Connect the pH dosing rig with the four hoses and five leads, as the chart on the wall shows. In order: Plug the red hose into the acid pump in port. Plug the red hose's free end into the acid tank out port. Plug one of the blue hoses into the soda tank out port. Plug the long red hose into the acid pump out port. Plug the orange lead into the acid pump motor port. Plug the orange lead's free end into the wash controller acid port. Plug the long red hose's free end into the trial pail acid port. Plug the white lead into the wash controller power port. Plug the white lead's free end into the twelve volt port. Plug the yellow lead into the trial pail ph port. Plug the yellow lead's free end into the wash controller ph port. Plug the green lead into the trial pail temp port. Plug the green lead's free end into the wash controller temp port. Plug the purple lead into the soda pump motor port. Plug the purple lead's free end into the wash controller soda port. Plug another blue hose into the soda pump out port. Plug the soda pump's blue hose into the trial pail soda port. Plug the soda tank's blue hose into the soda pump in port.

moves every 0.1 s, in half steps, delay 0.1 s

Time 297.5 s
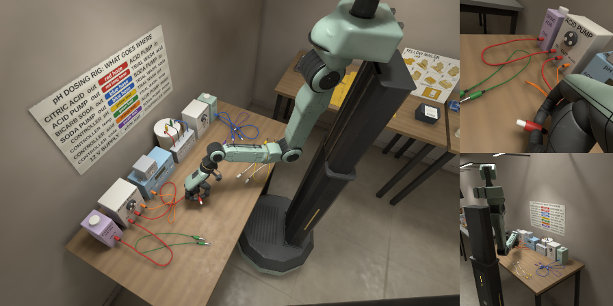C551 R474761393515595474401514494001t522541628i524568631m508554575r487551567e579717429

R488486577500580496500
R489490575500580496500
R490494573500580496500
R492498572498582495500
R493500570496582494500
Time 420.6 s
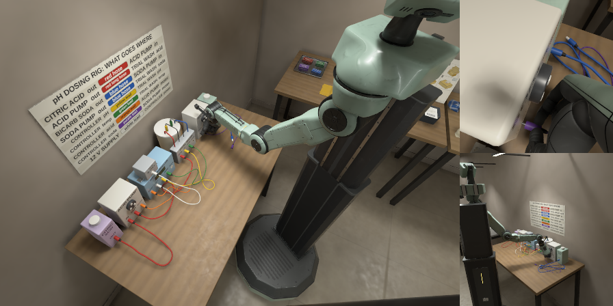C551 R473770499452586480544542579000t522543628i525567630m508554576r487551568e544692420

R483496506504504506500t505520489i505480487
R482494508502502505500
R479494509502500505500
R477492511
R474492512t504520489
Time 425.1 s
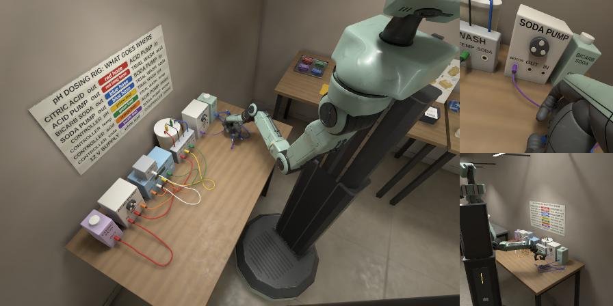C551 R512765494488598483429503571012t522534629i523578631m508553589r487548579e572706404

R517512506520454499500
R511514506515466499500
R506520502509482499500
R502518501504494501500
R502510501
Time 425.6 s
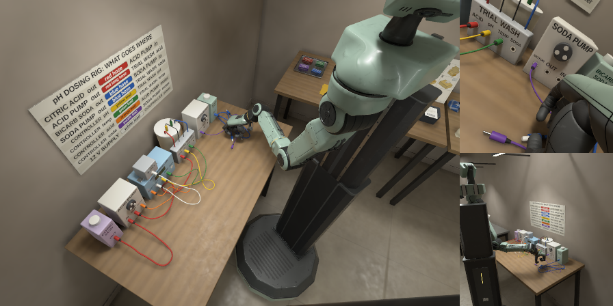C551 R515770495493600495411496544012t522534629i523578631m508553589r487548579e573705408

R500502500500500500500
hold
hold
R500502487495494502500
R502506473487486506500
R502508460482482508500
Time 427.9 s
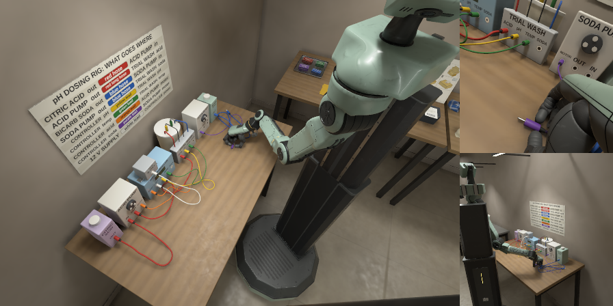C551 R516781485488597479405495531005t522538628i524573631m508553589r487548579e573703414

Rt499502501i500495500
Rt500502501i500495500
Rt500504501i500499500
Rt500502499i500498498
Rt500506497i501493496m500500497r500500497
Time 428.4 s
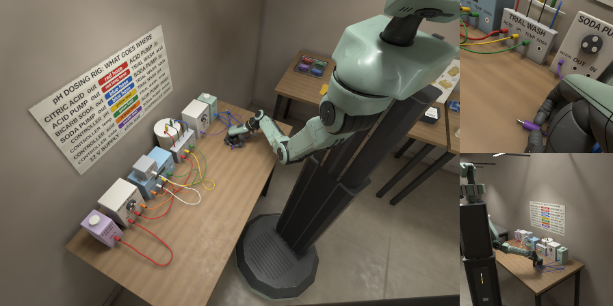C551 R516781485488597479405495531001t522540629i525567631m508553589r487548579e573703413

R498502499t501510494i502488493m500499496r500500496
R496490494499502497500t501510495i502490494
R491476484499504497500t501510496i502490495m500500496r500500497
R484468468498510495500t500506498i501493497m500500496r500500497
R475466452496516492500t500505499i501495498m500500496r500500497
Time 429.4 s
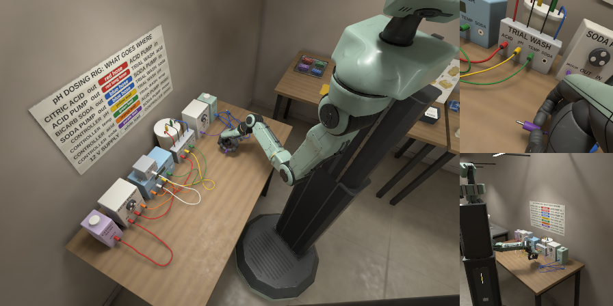C551 R505769466493597476416508554000t522541628i525566631m508552578r487550570e575709391

R456474445490542492500i501491496m500502498r500501498
R457476450489542494500
R458476452489542494500
R458476452489544496500
R456478452488546498500
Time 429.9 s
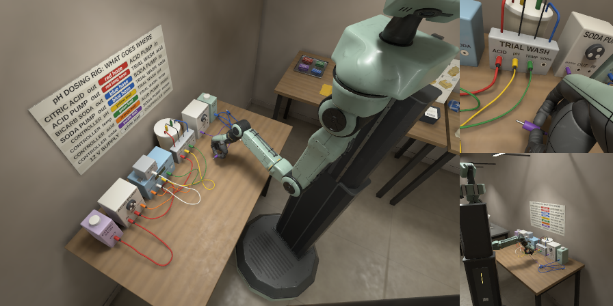C551 R494762451491595471444519581000t522541628i525565631m508554575r487551567e576711382

R454480451486546497500
R451486454486546497500
R448492455488548498500
R446500456488550498500
R443510459487554500500
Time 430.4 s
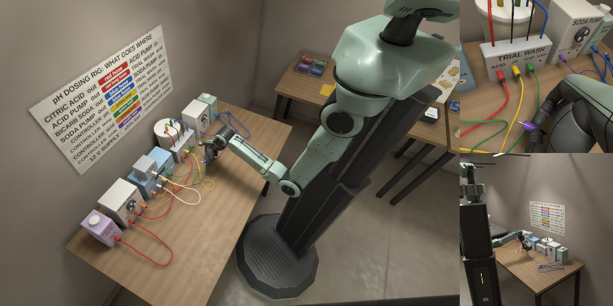C551 R480757438479592468486530594000t522541628i525565631m508554575r487551567e572710381

R439516462487556500500
R436524465487554500500
R435534469489554502500
R442538478490544503500
R457536490495528502500
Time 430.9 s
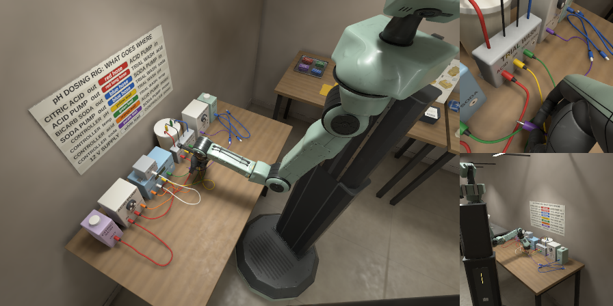C551 R462763428463589473534540585000t522541628i525565631m508554575r487551567e557707384

R475526499497514501500
hold
hold
Rt500505498i501494497r500501500
R500500500i501495498
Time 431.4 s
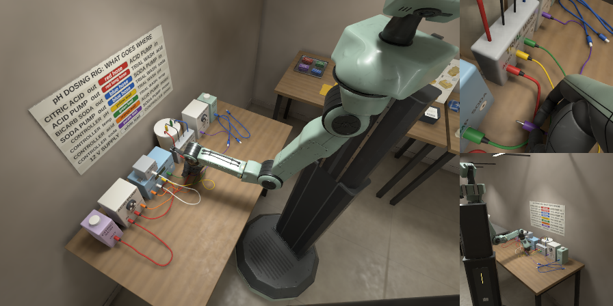C551 R456769427459588476545542579000t522541628i525565631m508554575r487551567e550705385

R492502504m500500501
R476502512499500497500t501505498r500500501
R463504520m500499501
R457504523497502497500t501506498i501494497
R463504520t501507497i501493496
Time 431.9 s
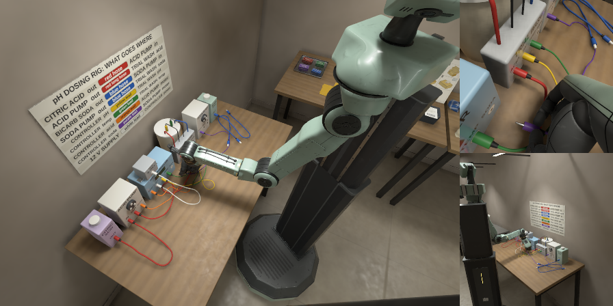C551 R450770430460588475545543578000t521541629i525566631m508554576r487552568e542701389

R470500517501500498500t502508497i502492496r500500499
R481498510t502509496i502491495
R490498505t502510496m500501499
Rt501507497i500493496
Rt501505498i500495497
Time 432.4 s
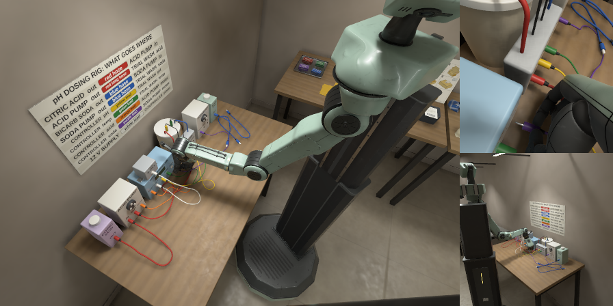C551 R444770433461589475546542578000t522541629i525565631m508554576r487552567e536698391

hold
Rm500499501r500500501
hold
R501500498
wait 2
R496498500
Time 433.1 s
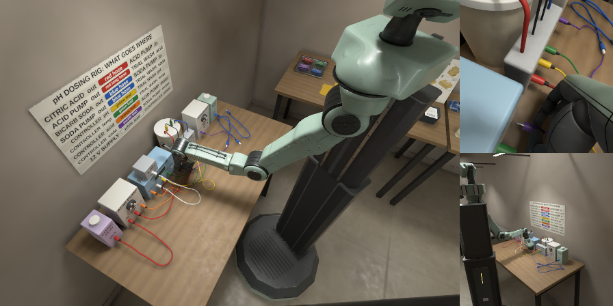C551 R444770433461589475546542578000t521541629i525566631m508553576r487552568e536698391

R492498504
R489498507
R486500508
hold
R495498502t502506498i501493497
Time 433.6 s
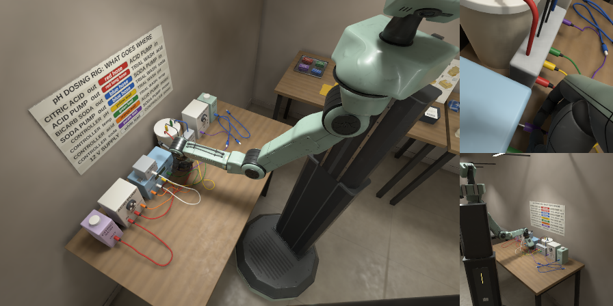C551 R442770434461589475546542578000t521541629i525566631m508553577r487552568e533696392

Rt502507497i501493496
Rt502508497i502492496m500501499r500500499
Rt502509496i502491495
R506500496i502490495
R524500488t502510495i501490494
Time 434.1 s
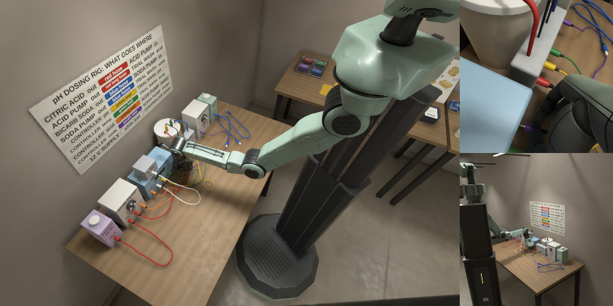C551 R442770434461589475546542578000t521541629i525566632m508554576r487552567e534697392

R539500481t502508496i501491495
R548496475501502503500i502492495
R548496475i502491495
R543498476501502503500t501510495i502490494
R530498481501502503500
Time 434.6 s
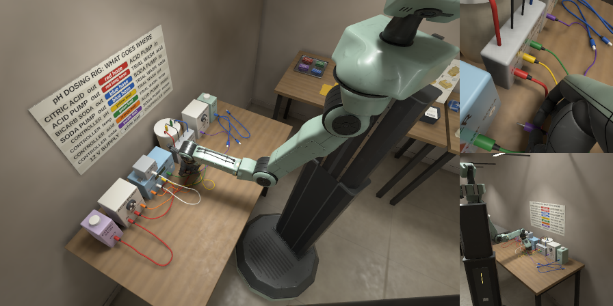C551 R453769428460588476546542578000t522541629i525565632m508554576r487552567e545703388

R514500492t501509496
Ri502491495
Rt501506498i501494497
Rt501505498
Rm500499501r500500501
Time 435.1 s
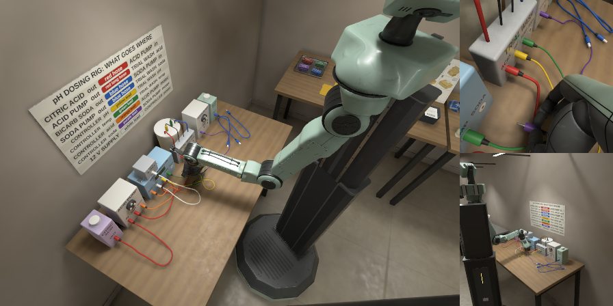C551 R456769427459588477546542578000t522541629i525565632m508554576r487552567e550705385

R497500503
R479502511500502500500
R463502520501504503500
R457502524501506503500t501506497
R460502521t501507497i501493496
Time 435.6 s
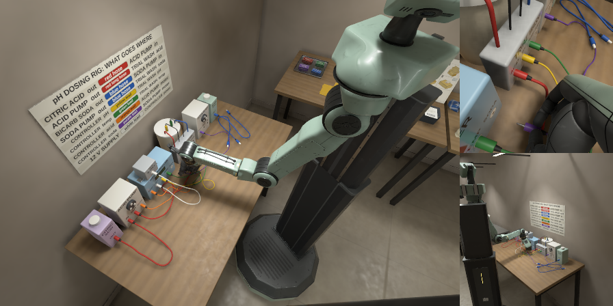C551 R450769430457588478548542577000t522541629i525565632m508553576r487552568e545703387

R468500516500502500500t501508496i502492495
R479498509t501509496i502491495m500501499r500500499
R490498505
Rt501506497i501493496
Rt501505498i501494497
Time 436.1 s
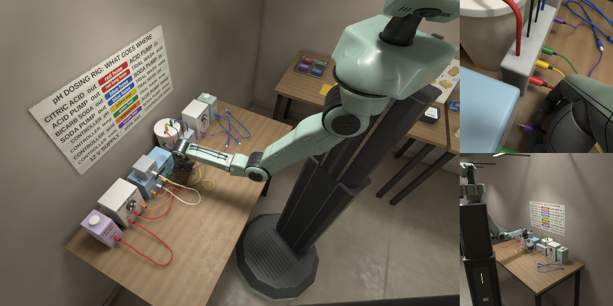C551 R444770433457588479549543576000t522541629i525565632m508554576r487552567e537699391

Rm500500501r500500501
hold
R497500501
R494500504
R489500507
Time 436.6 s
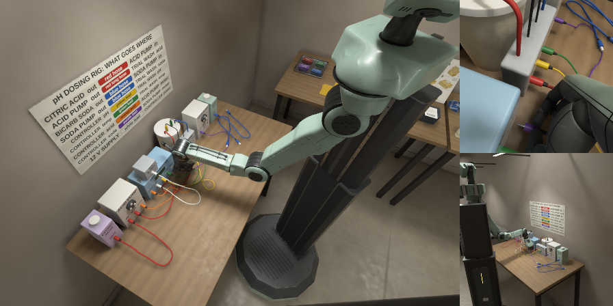C551 R443770434457588479549543576000t522541629i525565632m508554576r487552568e536698391

R486498508
hold
hold
R498500499m500499500
Rt501508496i501492495m500499501
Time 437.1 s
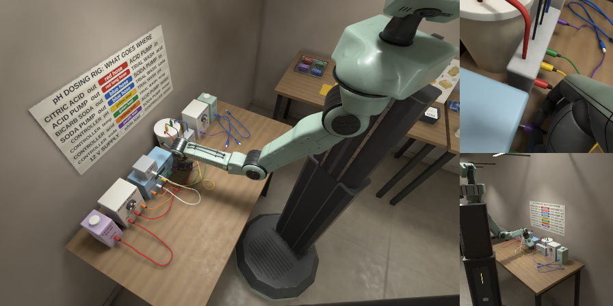C551 R441769435457588479549543576000t522541629i525566632m508554576r487552568e535697392

Rt502511495i502489493
R497500501t502514494i502486492
R492500504t503516492i503484490m500500499
R487500506t503517491i502482488r500500499
R485498507t504519489i502480486
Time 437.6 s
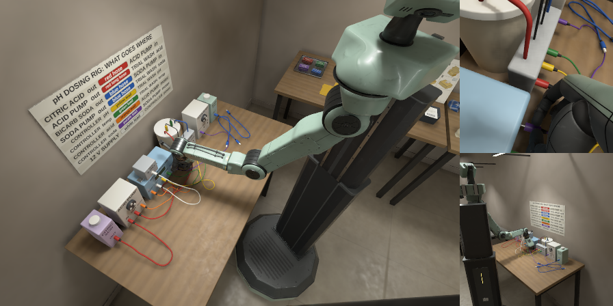C551 R440769435457588479549543576000t521542629i525566632m508553577r487552568e533696392

R487500506t505521488i505479485m500501499
R485496507t505522487i505478484
R482496508
R479496509
R477494511
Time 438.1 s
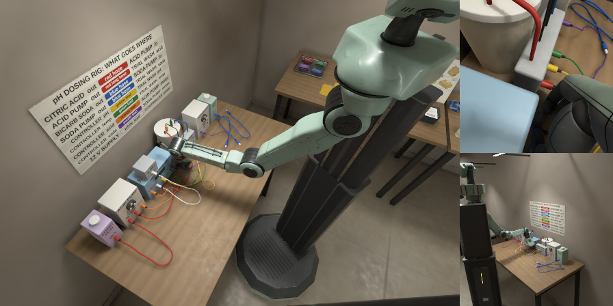C551 R439769436457588479549542576000t520543629i525566632m508554576r487552567e531695393

R477492511
R477490511
hold
R479492511501500503500
hold
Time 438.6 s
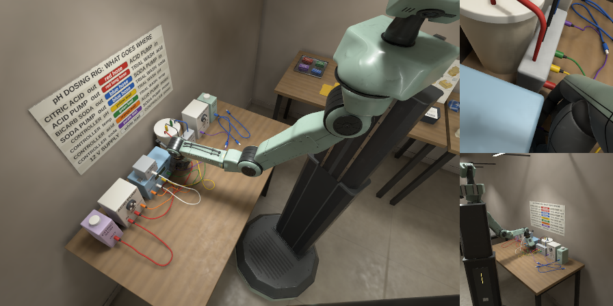C551 R438770436458588478549542576000t518543628i524566632m508554576r487552567e529694393

hold
R494496504t504512494i503487492
R508498501t500501499i500498499
R508500501t499500500i499501500
Rt499499500i497501500
Ri499501500
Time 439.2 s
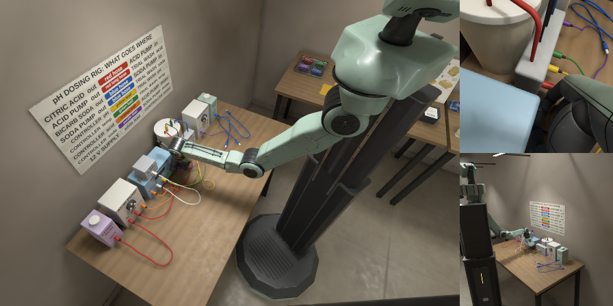C551 R438769436456587479549543576000t519542629i525566632m508554576r487552567e532695393

Rt499499499i499502500
Rt499496499i499505499
Rt502491500i499510499m500499506r500498505
Rt503490501i499510499m500498509r500499506
Rt503495500i499506499m500498509r500499506
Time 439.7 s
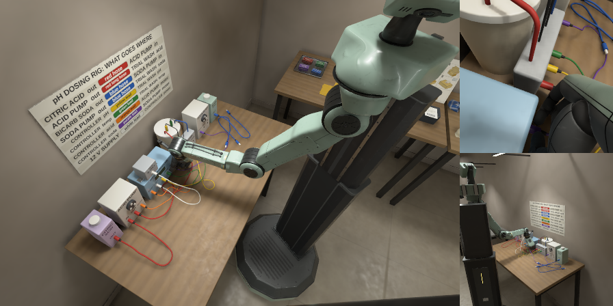C551 R439770436457588479549543576007t518537628i524572632m508554577r487551568e532695393

Rt502500500i500502499m500500507r500499507
Rt501503500m500500505
Rr500499504
Rr500499502
hold
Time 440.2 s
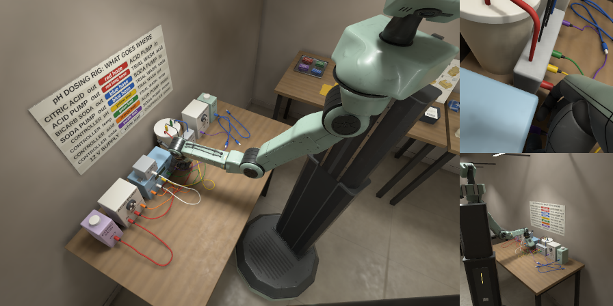C551 R439770436457588479549543576012t522534629i523578630m508552589r487549579e532695393

R503498499r500500501
R509488499
R519478501
R534468500
R546462496
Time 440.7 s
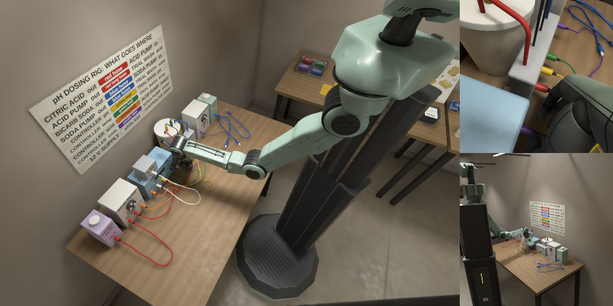C551 R443765436457588479549542576011t522535629i523578630m508552589r487548580e537698391

R545466493
R539472493500498500500
R534484495501486496500
R535494498503474493500
R545498500505456491500
